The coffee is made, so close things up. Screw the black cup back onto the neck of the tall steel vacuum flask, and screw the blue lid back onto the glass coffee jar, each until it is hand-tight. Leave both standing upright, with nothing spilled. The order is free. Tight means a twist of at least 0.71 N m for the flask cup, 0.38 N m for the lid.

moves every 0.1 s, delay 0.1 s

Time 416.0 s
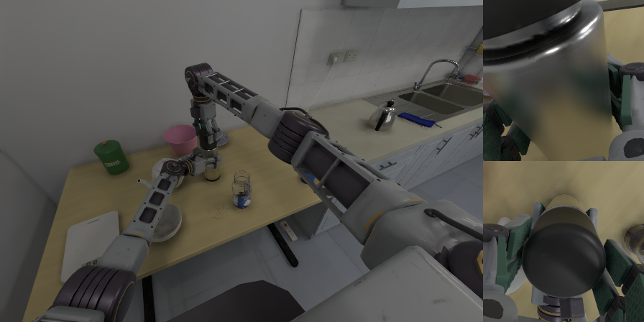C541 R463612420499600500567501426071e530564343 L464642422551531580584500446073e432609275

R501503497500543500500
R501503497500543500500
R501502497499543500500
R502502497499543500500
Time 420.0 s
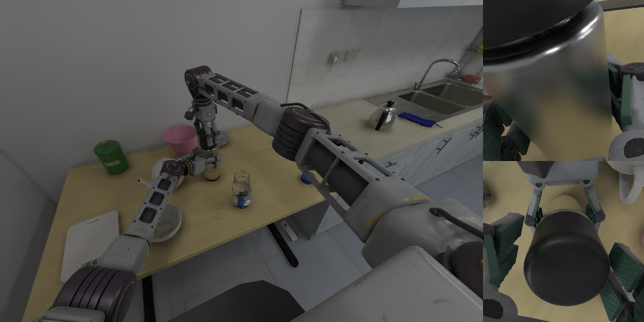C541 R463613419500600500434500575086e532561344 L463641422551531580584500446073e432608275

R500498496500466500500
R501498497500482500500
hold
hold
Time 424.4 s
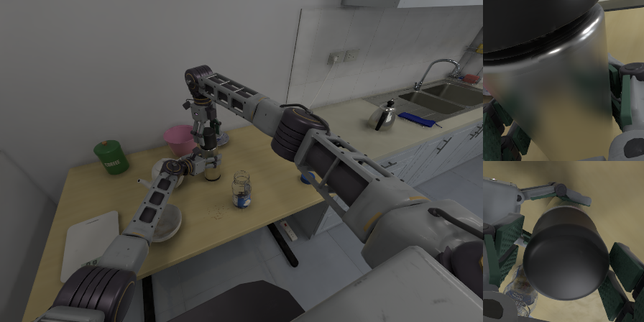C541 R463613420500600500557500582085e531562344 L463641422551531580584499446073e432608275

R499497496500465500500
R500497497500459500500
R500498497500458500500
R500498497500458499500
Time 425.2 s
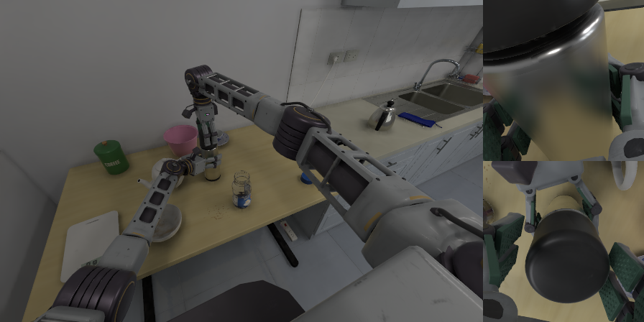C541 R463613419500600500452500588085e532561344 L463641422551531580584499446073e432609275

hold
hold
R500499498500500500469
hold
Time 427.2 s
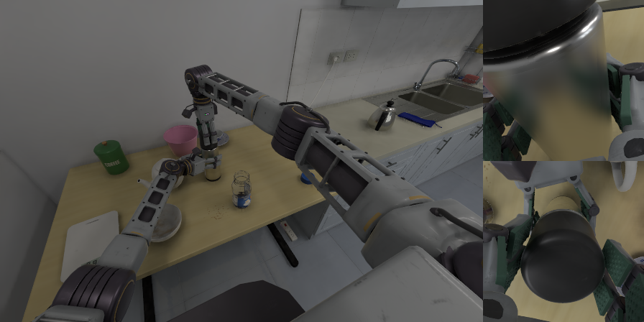C541 R463613420500600500458500591072e531560344 L464641422554531579583500444073e431608276

R501505497500516500500
R501505497499514500500
R501504497499512500500
R501504496499510500500
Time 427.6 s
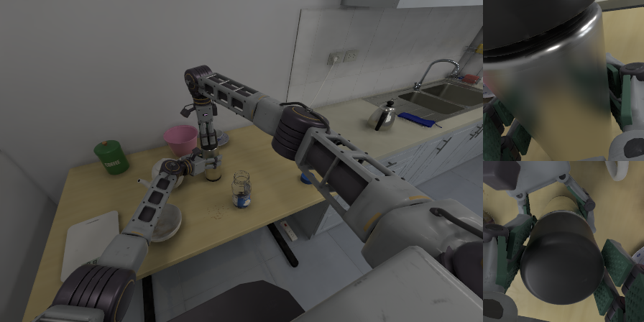C541 R463613420500600501473499596071e531561344 L464641422554531578583500444074e431608276

hold
R501504496499505500500
hold
hold
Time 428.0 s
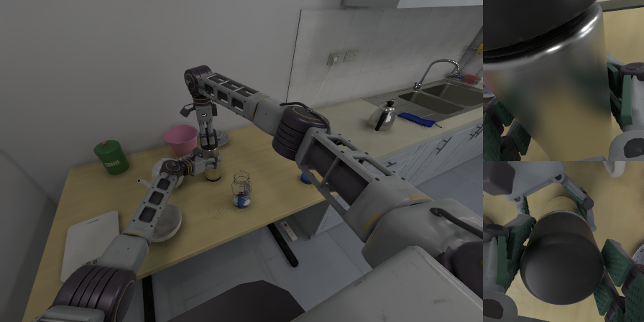C541 R463613420500600501478499597071e531561344 L464641422553531579583500444074e431608276

R500499498500500500500 L500498498500500500500
hold
L499498497
hold
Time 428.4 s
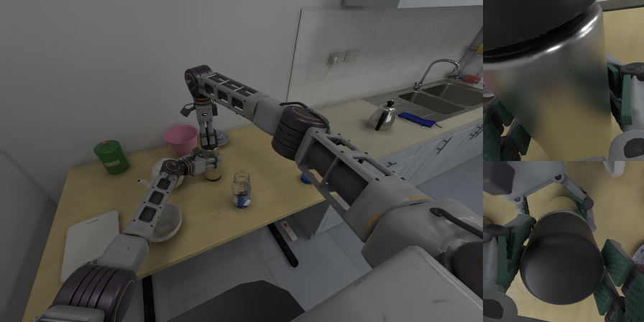C541 R463613420500600501478499597071e531561344 L464641422553531579583499444074e432608276

hold
hold
R500498497 L500497497
hold
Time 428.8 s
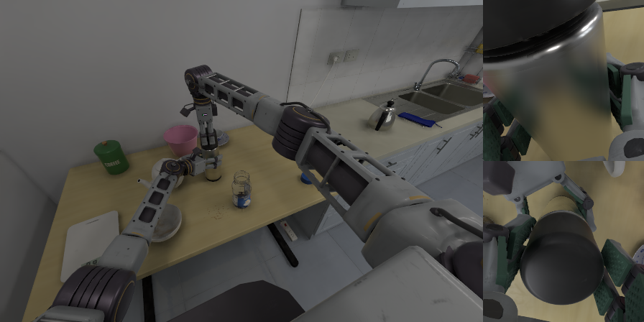C541 R463613420500600501478499597071e531561344 L464641421553531579583499444074e432608275

hold
hold
R500498497500500500523 L500497497500500500532
hold
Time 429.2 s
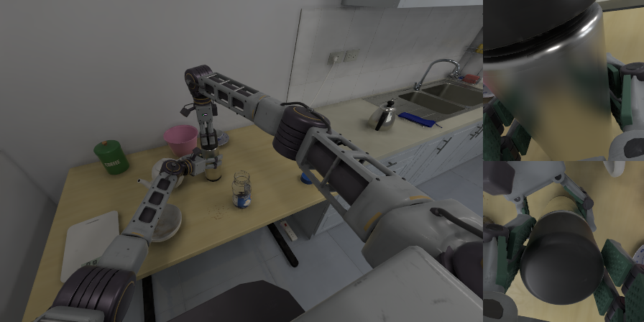C541 R463613420500600501478499597071e532561344 L464641421553531579583499444074e432609275

hold
hold
hold
hold
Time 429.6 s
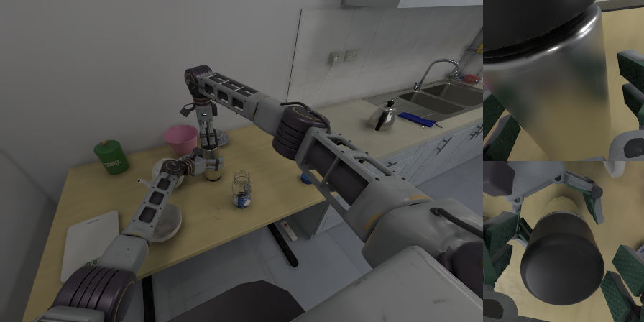C541 R463613420500600501478499597094e532561344 L464641421553531579583499444106e432608275

R501497497500501500500 L498497497
R501494496499503500500 L494496496501498500500
R500486496 L491494493501497501500
R500470496 L491492489
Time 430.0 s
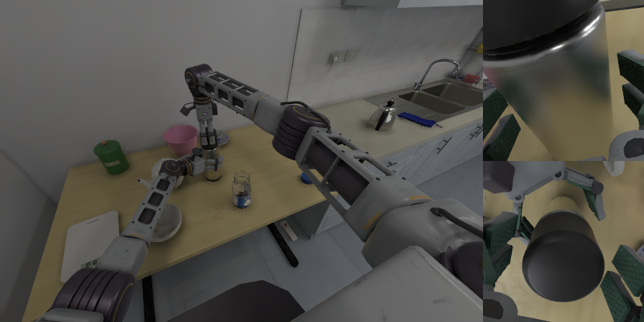C541 R463612419500600500480500598094e531560344 L463641421552531580584500445106e431609274

R503458497502498500500 L490491485
R511456497505493500500 L490490483
R520463498506488501500 L490490482
R525478500508484501500 L491490483
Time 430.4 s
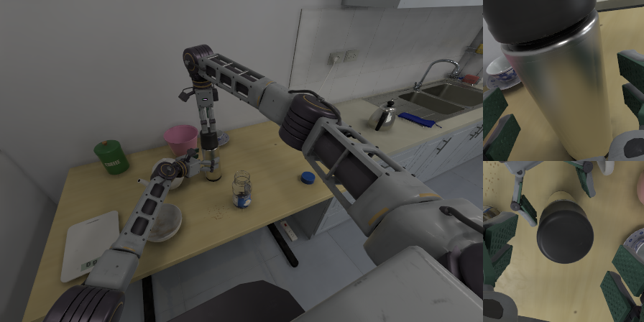C541 R466596419500600504474496596094e536555345 L459638415551531580584500446106e427616268

R528495501509481500500 L491491483
R528506500510481499500 L492492482
R529508500511480499500 L491492481
R533509500513476497500e548514496 L492492477
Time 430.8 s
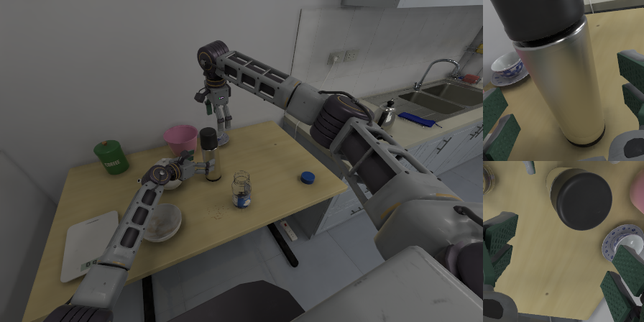C541 R477595420496598518449483584094e554556347 L456635408551531580584500446106e421621261

R539510500515473496500e550525492 L494492473501501499500
R543511501516471494500e551524488 L501496471
R546512502517470492500 L507499470501501499500
R548514501517469489500 L514505469501501499500e505515476
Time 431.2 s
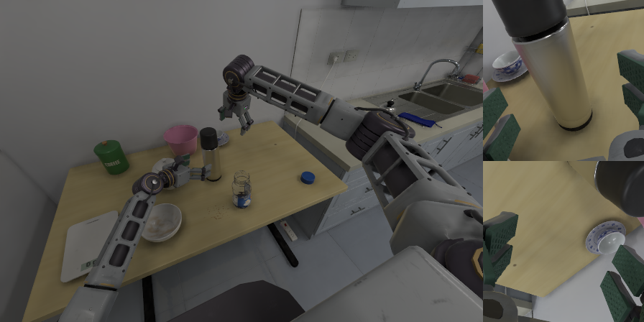C541 R494600422492592537419472552094e578564344 L455633398552530580584500446106e417627252

R551517499515468486500 L518508469502501499500
R553519498513467483500 L521509470502501498500
R554522497510467481500 L521510470501501499503
R552522496506468480500e536493475 L521510471501502499500
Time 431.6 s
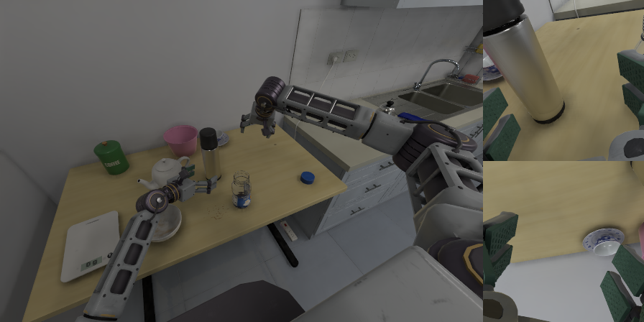C541 R516608422489585552401485502094e601566334 L462637385553528580584500445106e419634241

R550522495503470480500e527493479 L520510473502502499500
R547521495500472480500e522495481 L519509475
R545522494497473481500 L519508476501501499500
R543522494495474482500 L519509477501501499500
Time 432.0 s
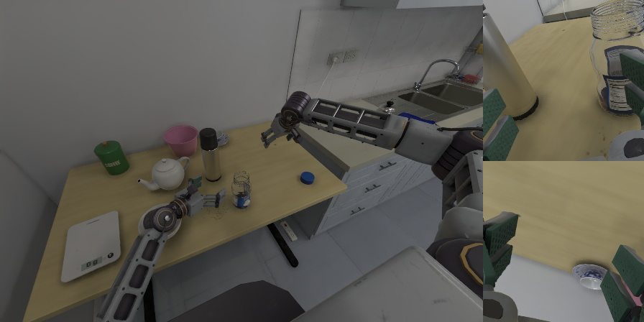C541 R537618421491586550410514460094e615563324 L471642375554526580583500444109e422638231

R542521493493474483500 L518508479502501499500
R540522492491474484500 L518508480
R539522493491475485497 L517508482501501499500e509506488
R537522493490474487500 L516507489
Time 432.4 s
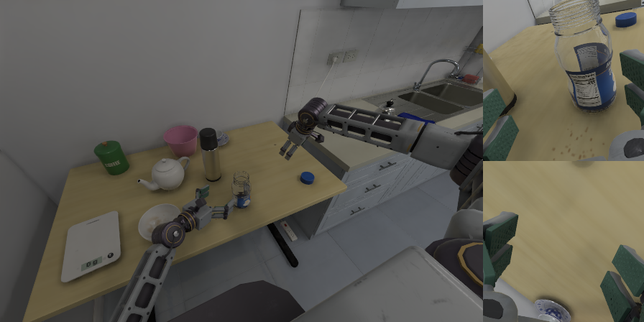C541 R555628419495593537437526427094e620562319 L478646366555524580582501443109e424641223

R536522493490474488500 L515507496
R534523494489473489500 L513505500
R531525493488472490500 L511505500
R527526494488472492500 L509504501501501499500
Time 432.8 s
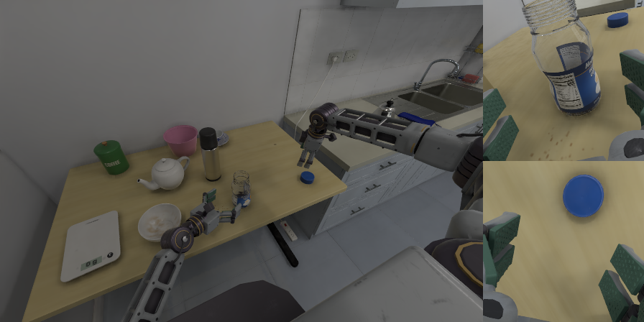C541 R570638416499598521474520406091e621563318 L484649365556523580582500442109e428641221

R518528495488473495500e486507514 L506503503
R510528496488476497500 L503501504500500500500
R503520497491482499500 L502499502
R501512498495489500500
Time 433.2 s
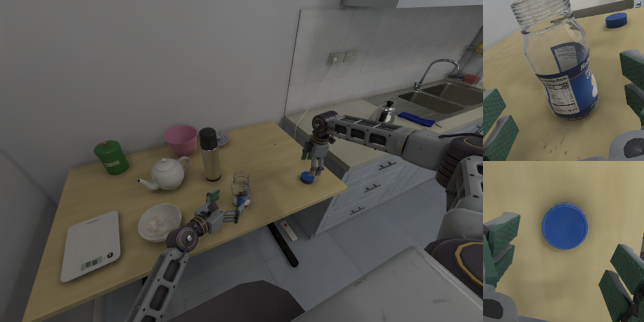C541 R577651415500600503512503401091e616566322 L487651367556523579582500442109e429641223

R500504498498495500500
hold
hold
hold
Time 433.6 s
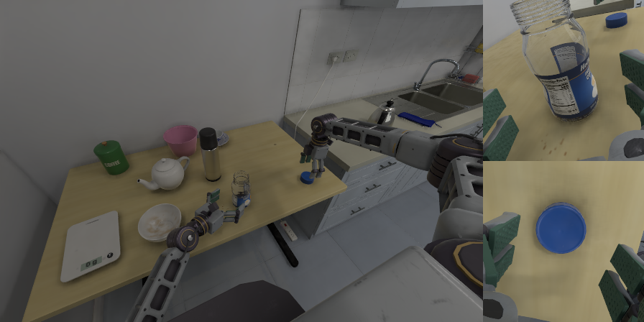C541 R577653415500600500519500402091e614567324 L487650367556523579582500442109e429641223

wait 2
R499497500
R499496501
hold
R499498500
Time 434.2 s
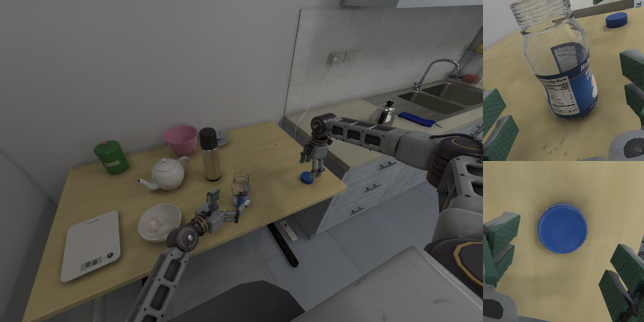C541 R577653415500600500518500402091e613567325 L487650367556523579582500442109e429641223

R499498499
hold
R500498498 L500498499
R501502499 L503498503
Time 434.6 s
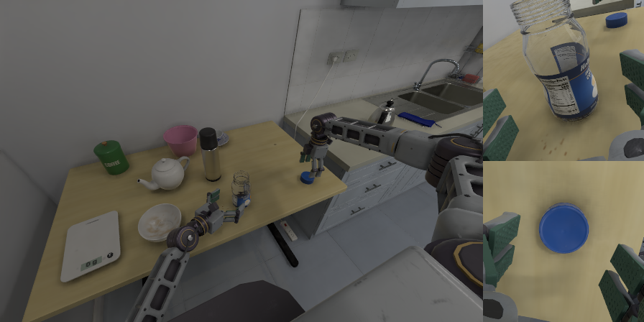C541 R577653415500600500518500402091e613567325 L487650367556523579582500442109e429641223

R501507499 L507499509
R502515499 L513501518
R502522500 L518504524
R501523500 L519504526
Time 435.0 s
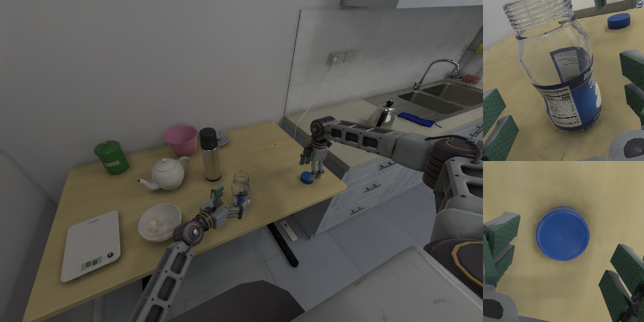C541 R578658416500600500518500402091e612569325 L491651373557523579581500442109e432640228

R500519499 L517505523
R500513498 L513504516
R499508497500500499460 L508502510500500500460
R499504498500500499460 L503499504500500500460
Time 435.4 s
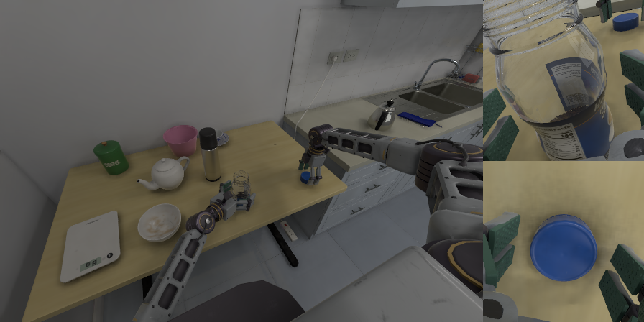C541 R578666416500600500518500402091e610572326 L498654382557523579581500442109e436637238

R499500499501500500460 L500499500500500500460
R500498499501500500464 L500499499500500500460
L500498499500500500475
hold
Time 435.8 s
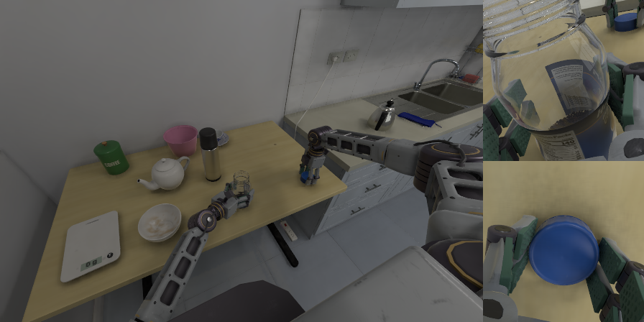C541 R578667416500600500518500402063e610572327 L498654383557523579581500442077e436636240

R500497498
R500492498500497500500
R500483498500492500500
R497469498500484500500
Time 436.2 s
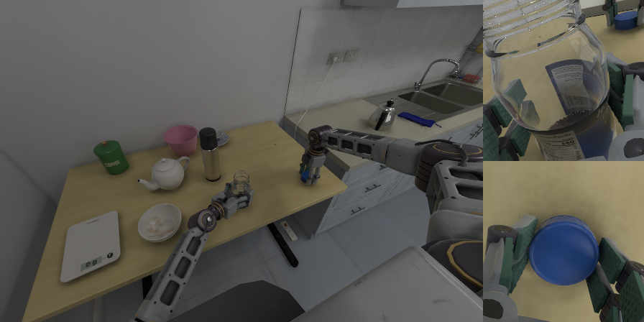C541 R578666416500600500522500402063e610572326 L499654383557523579581500442077e436636240

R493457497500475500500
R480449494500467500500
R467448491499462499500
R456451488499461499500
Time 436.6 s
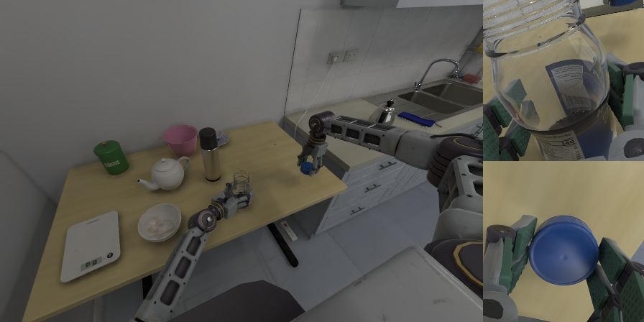C541 R572648414500600501558501418064e613567324 L498654383557523579581500442077e436636240

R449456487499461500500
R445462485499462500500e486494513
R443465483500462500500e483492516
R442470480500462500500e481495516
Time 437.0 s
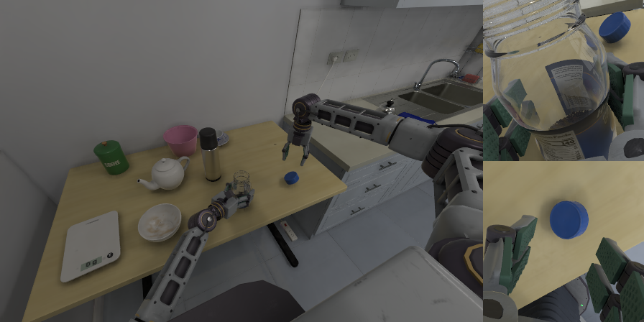C541 R551631409500600500592500462060e611564327 L499654383557523579581500442077e436636240

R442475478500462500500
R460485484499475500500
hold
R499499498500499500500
